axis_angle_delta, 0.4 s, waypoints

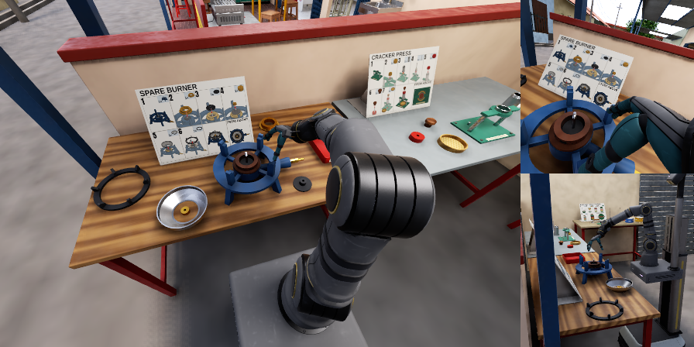R 480 -29 999, 4 49 -87, 100 -2 3, 81, tips 12 -10 103, 18 89 104, 3 90 105. Base. Camera 13 138 1456, 62 -17 -77, -27 -96 0

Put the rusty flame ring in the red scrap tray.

position: 3.0 6.2 -0.8; rotation: -0.58 -0.17 0.80 29.3; thumb: 0.0 0.0 0.0; index: 0.0 0.0 0.0; middle: 0.0 0.0 0.0
